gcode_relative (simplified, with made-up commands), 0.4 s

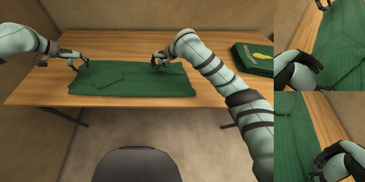R 600 -104 67, 1 0 -100, 82 57 1, 18, tips 12 24 105, 18 55 105, 3 55 105. L 566 283 90, 0 -1 -100, -60 80 0, 39, tips 13 -14 104, 18 -65 105, 3 -65 105. Base. Head 0 42. Camera 217 1 426, 53 0 -85, 0 -100 0

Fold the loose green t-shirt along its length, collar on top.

T1 G91 G1 X-39.0 Y43.8 Z15.0 A-0.2 B0.2 C10.8 S28.5
T1 M100 (thumb) 0.8 -4.0 0.0
T1 M100 (index) 0.0 4.5 0.0
T1 M100 (middle) 0.0 4.0 0.0
T2 G91 G1 X5.6 Y2.1 Z-1.2 A0.3 B-0.4 C-12.1 S40.8
T2 M100 (thumb) -0.1 0.9 0.0
T2 M100 (index) 0.0 -1.0 0.0
T2 M100 (middle) 0.0 -1.2 0.0
